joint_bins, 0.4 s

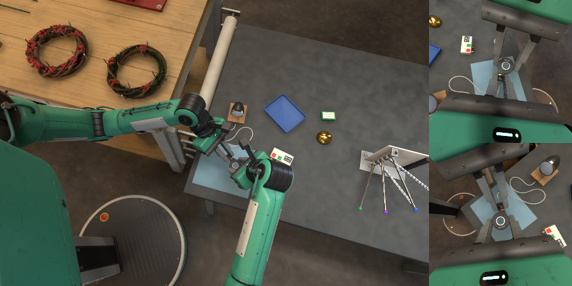R joints 50 10 -55 82 -108 90 -59, 572 68 1000, -21 45 -87, 91 42 -1, 38. L joints 15 17 -17 114 43 -86 153, 557 109 1000, 35 -55 -76, -85 -53 -1, 14. Torso joints 789. Camera 428 -118 1850, 12 31 -94, 94 -35 0

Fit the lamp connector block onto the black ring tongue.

128 128 128 128 128 129 129 66 129 126 127 126 127 130 128 18 128
